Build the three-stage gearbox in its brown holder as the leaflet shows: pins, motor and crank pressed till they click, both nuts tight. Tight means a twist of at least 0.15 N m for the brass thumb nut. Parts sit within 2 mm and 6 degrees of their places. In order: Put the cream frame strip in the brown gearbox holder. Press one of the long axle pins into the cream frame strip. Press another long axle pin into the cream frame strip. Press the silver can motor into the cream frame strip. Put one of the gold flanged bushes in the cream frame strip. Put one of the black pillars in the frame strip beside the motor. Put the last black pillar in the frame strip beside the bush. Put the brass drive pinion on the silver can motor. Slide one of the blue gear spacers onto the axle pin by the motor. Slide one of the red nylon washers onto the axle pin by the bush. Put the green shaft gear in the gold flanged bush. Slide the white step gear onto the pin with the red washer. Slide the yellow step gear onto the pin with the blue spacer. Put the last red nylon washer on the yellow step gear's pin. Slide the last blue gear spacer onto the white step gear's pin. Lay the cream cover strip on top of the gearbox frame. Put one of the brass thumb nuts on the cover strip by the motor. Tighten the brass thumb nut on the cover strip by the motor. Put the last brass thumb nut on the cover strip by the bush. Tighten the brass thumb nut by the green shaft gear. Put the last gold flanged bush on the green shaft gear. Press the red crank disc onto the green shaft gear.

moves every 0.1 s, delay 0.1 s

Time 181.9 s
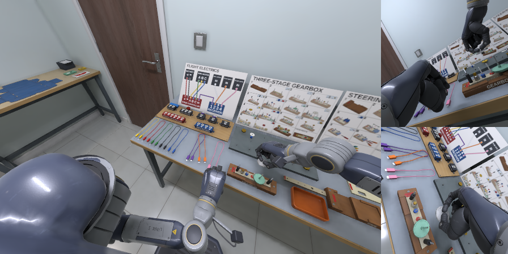C546 R574623316500600497477503597000t517537606i521553608m507545563r490542556l478542551e626553231 L533629307539565566481575437000t521456580i518452625m506457574r490460566l478462560e431634266

R489507492
R494505496e499500503
hold
hold
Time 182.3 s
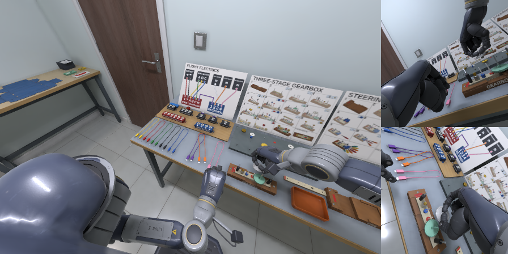C546 R570625313500600497477503597000t517537606i521553608m507545563r490543556l478542551e626553231 L533629307539565566481575437000t521456580i518452625m506457574r490460566l478462560e431634266

hold
R497502496502500501500
R495505492504500501500
R494506491504500501500
